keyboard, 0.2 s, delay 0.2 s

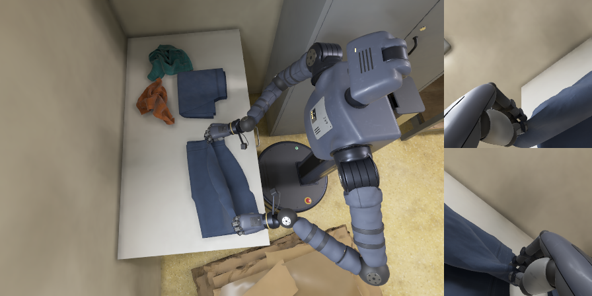R -87 1162 447, -47 88 -5, -87 -48 -9, 1, tips 14 36 124, 22 53 126, 2 52 127, -13 47 122, -28 49 110. L 35 1078 56, -48 87 -5, 87 49 10, 0, tips 17 -38 124, 21 -52 126, 4 -48 126, -12 -47 122, -28 -49 110. Base. Camera 2025, -2 94 33, 100 2 0

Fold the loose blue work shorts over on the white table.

R> d2 f4 w1 j2 x1 L> d10 f17 w1 j2
